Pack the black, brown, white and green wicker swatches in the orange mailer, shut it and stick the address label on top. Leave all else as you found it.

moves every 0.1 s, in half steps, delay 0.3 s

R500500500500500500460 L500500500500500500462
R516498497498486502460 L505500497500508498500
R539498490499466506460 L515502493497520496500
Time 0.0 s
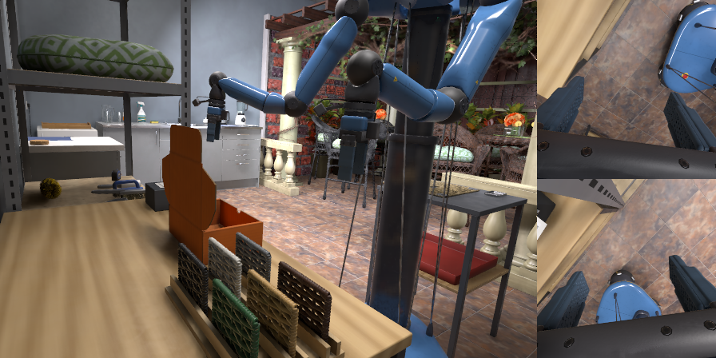C511 R448533592492600500506500600094e528493571 L551534437498600500550501586094e620491476

R552496475498442511500 L524506489495534493500
R552494455497422515460 L534508485492546491500
R547494440498412519460 L537506480492552489500
R540496433498410521470 L537506480493552487500
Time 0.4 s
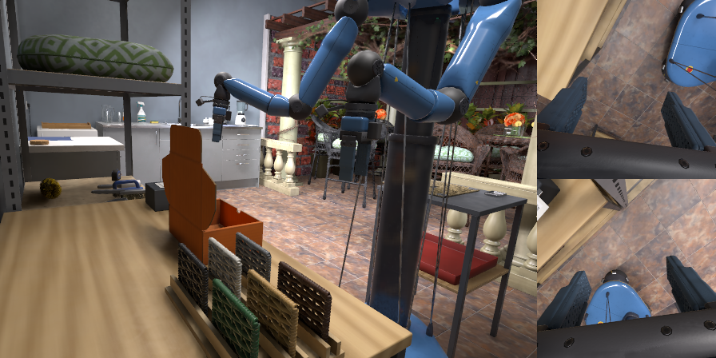C511 R453533590489599498487500599081e532495570 L553535436500600499559501581080e620491476

R531496429498410523500 L537506480495552485500
R526496425500410522500 L535504481497552484500
R525496424501410524500 L535504483497554484500
R525494422501410526500 L537504482499554484500
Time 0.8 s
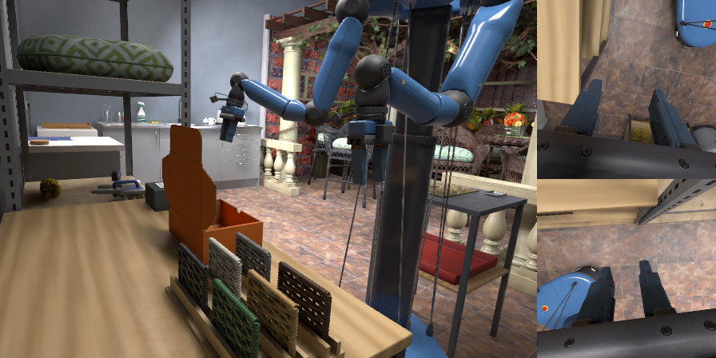C511 R463531577479597486429495570030e546501565 L561537432507599492585498552056e623493477

R525494422502410528500 L537504482500552482500
R527494423502412528500 L535502481500552482500
R530494425500412531500 L535502481500552482500
R530494427500412533500 L537500480502550479500
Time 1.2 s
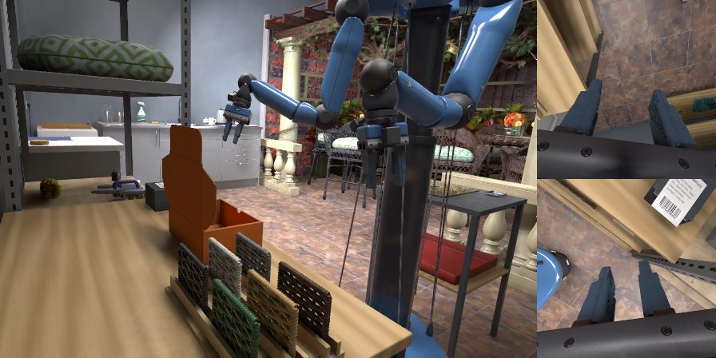C511 R469530559475593471403477509030e556503562 L569538428515598486598487514056e626495478

R533494428501414535500 L537500482504550479500
R536494427499414535500 L535500483504550479500
R539494429497414537500 L535500483505550476500
R542494433498414539500 L537498482507550476500
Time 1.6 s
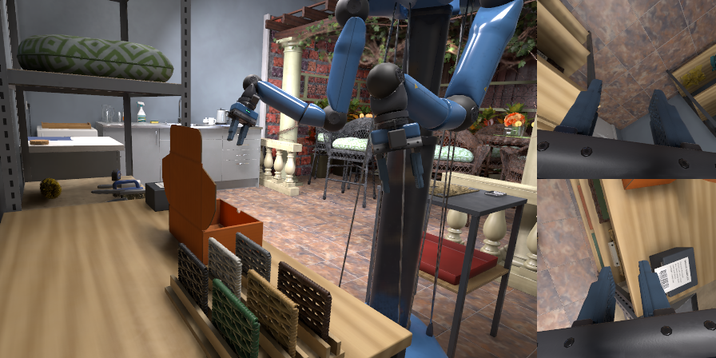C511 R476529541479586454432453443030e564504559 L578538423523595480591471471056e629496479

R544494434498416539500 L537496480507550476500
R546494436496416542500 L535496481507548476500
R546492436494416542500 L535498483509548474500
R546494436492418542500 L535496483511548473500
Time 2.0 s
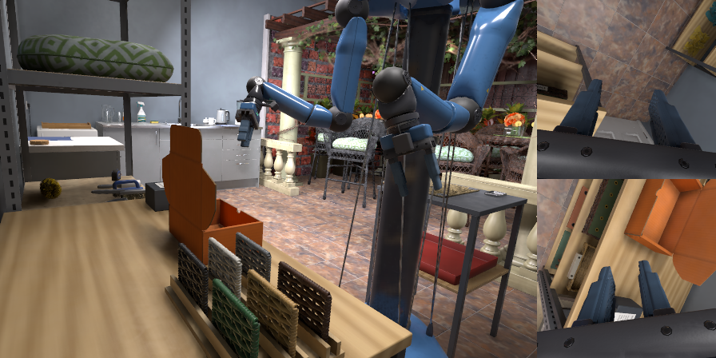C511 R484528527487581443487442419030e567504559 L585538419530592474571461441056e631497480

R547494438490418543500 L535494483513546473500
R547494438490418543500 L537494480513546473500
R547494438489420545500 L537494480513546471500
R549494439487420546500 L535494483515544471500
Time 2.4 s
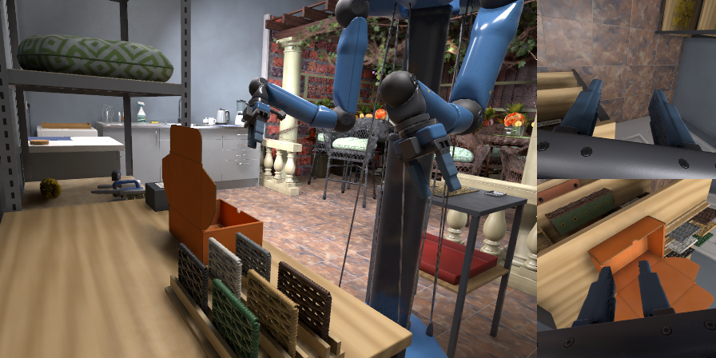C511 R494527513500576436554446436030e570504559 L593537415537587469536456418056e634498480

R549494439484418544500 L535492483516544470500
R547494440482418544500 L535490483516544470500
R547496442482420542500 L535490483516542468500
R548496444480422543500 L535490483518540468500
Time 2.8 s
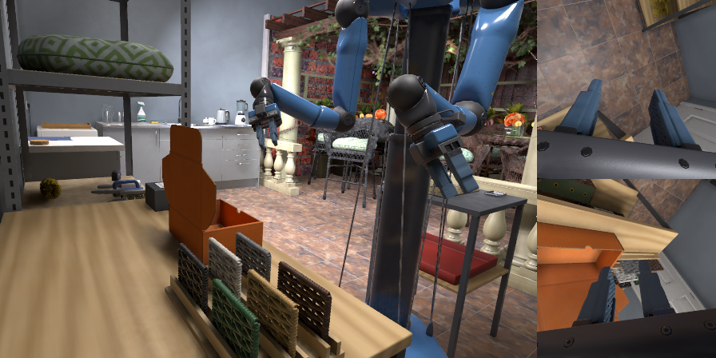C511 R505525499516573434594469488030e570504559 L601536411544582464496462408056e637499481

R542496453481434536500 L530492486515534473500
R528496468487454525500 L520494490511524482500
R515496483493474514500 L513496493506514491500
R505498493497490505500 L506498499503504495500
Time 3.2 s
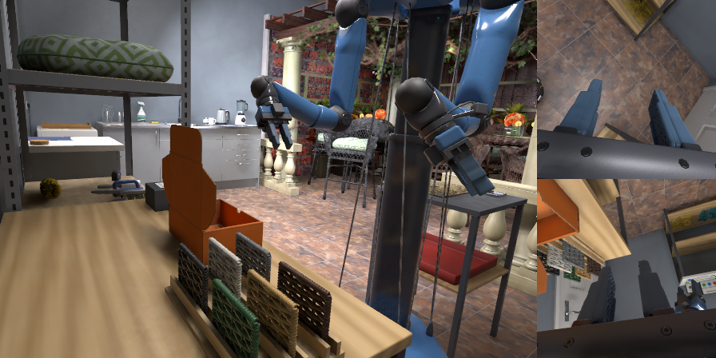C511 R516525486531572438588503548030e567504557 L609534407551576460460479411056e639500482

hold
hold
hold
B502500497
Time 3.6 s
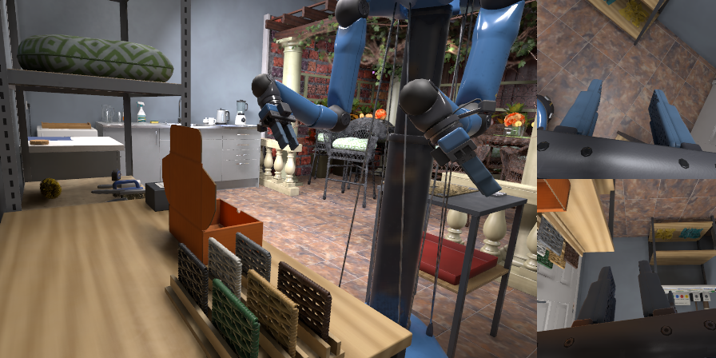C511 R519524482535572440578513562030e565504556 L611533406553574459451487414056e640500482

B506498491
B512497482
B518495473
B524493465
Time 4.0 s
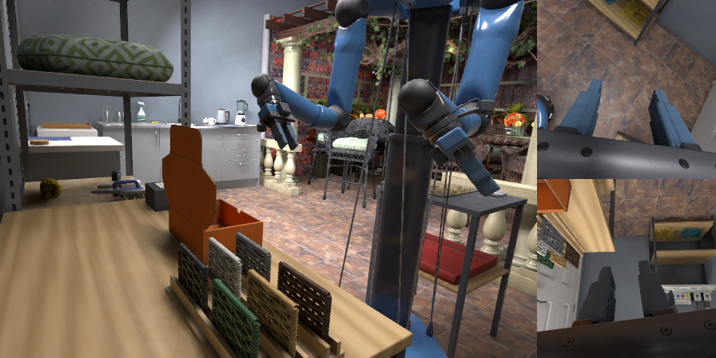C511 R517524483534572440579513560030e564504556 L609533406552574458450486414056e638500481

B528492458
B531491453
B533490449
B534489448
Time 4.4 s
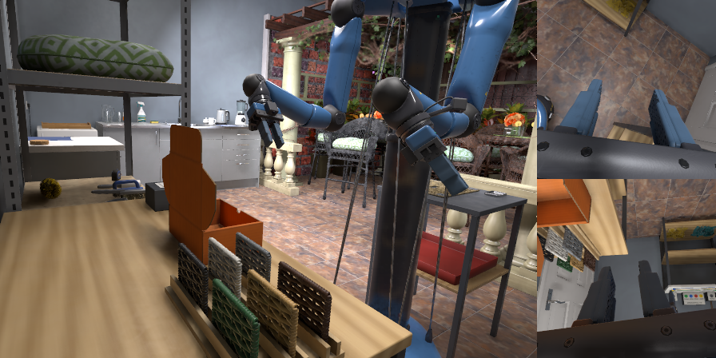C511 R503524488528572436584513552030e557504555 L587533402548574453442486420056e624500474

B534490447
R500500502 B534490448
B533490450
B529491455
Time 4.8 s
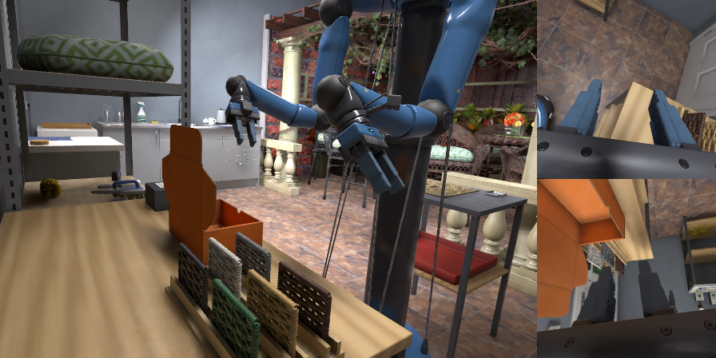C511 R486524497519572433591513540030e550504556 L556533400541574447431486429056e606500467

B525493461
L502498502 B521494468
B516496476
B510497485
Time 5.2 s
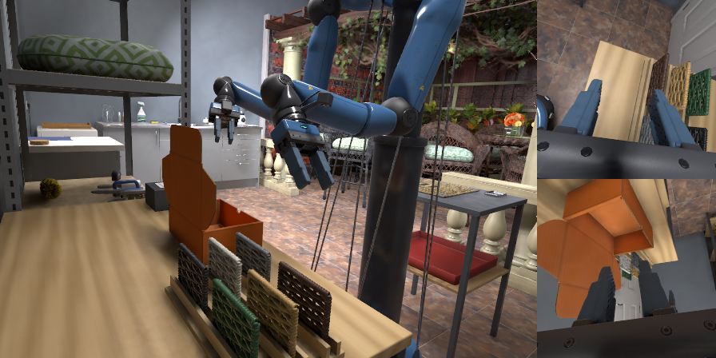C511 R468525509509572431596513526030e541504558 L523533403533574441421487440056e582500462

B504499493
hold
hold
hold
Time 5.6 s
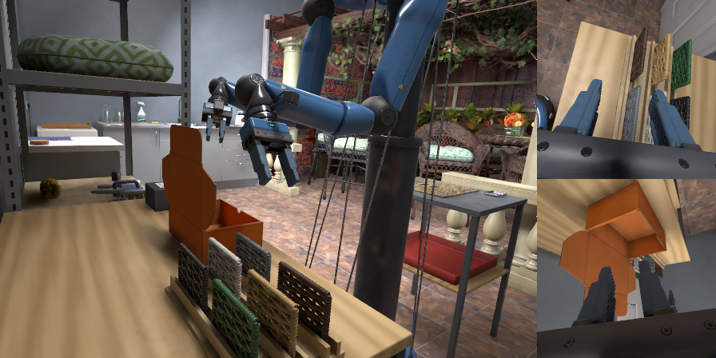C511 R461525515505572431597513520030e536504560 L509533406529574439418487445056e570500460

hold
hold
R484492491502500498500 L482492483
R470482484503500495500 L464482464502500498500
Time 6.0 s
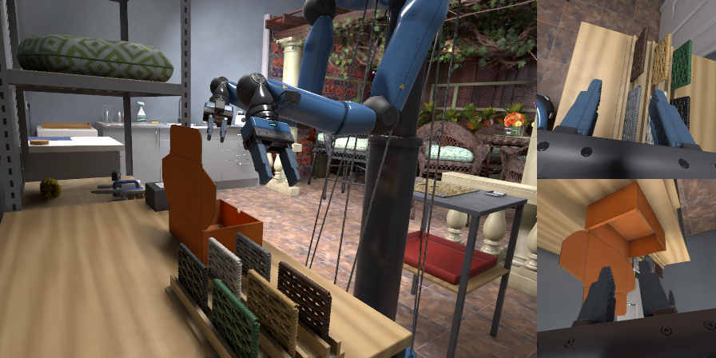C511 R462524516504572431597513520030e536504560 L510533406528574439418486445056e570500461

R456474474503500495500 L448474445503500495500
R445470468505500493500 L435472431505500493500
R440466465504500491500 L430472424505500493500
R440466465505500493500 L430472424505502493500
